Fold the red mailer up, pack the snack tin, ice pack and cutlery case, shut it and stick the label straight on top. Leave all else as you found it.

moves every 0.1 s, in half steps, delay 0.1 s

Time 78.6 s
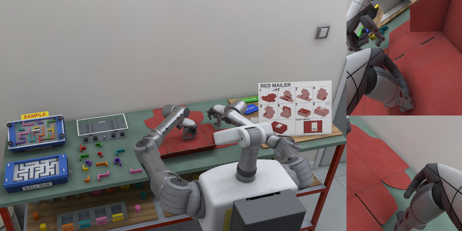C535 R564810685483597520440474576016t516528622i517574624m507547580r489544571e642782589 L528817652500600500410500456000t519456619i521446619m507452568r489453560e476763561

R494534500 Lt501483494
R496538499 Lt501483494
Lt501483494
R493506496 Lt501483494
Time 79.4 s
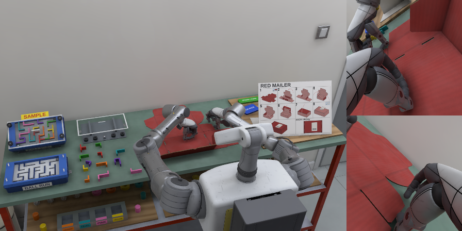C535 R562815685484597520440474575018t516526622i517574624m507547580r489544571e640784588 L528817652500600500410500456000t519457619i521447619m507452568r489453560e476763561

R483494493496500499500t500502500 Lt501483494
R479480492495500496500 Lt501483494
R477462493492502493500t501505499 Lt501483494
R469454493488502492500 Lt501483494
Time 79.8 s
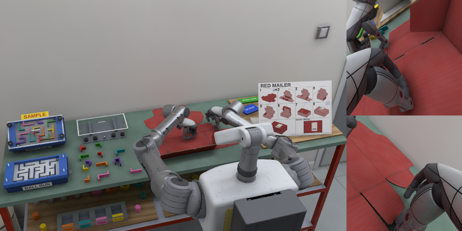C535 R561812685487598517439478576022t515522624i517574624m507547580r489544571e639782589 L528817652500600500410500456000t519457619i521447619m507452568r489453560e475763561

R461454491486500492500t502509498 Lt501482494
R455460489486500490500t502510498 Lt501482494
R451468488486502490500 Lt502482494
R466474494490502493500t501509499 Lt502482494
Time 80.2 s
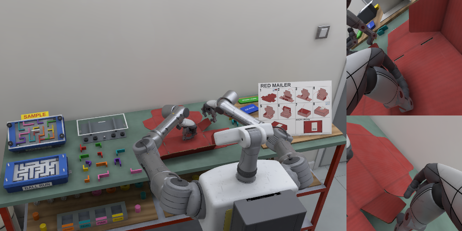C535 R555802683494600508437490577019t516525622i517574624m507547580r489544571e632773594 L528817652500600500410500456000t519457619i521447619m507452568r489453560e475764561

R501474504496502499500e498474508 Lt502482494
R540490514507502506500t500503500 Lt502482494
R570524518513500512500t499496501 Lt502482494
R563564518516500515500 Lt502482494
